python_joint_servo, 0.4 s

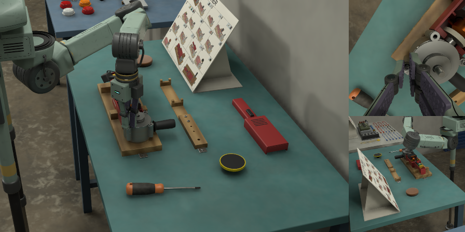R joints -23 103 66 130 64 99 120, 457 -232 101, -1 0 -100, 78 63 0, 8. Torso joints 619. Base. Camera 178 -1494 974, 26 79 -55, 95 -30 3
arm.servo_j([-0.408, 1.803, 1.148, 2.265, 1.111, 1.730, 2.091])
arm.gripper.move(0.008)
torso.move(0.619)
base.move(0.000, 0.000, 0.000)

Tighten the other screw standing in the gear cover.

arm.gripper.move(0.023)
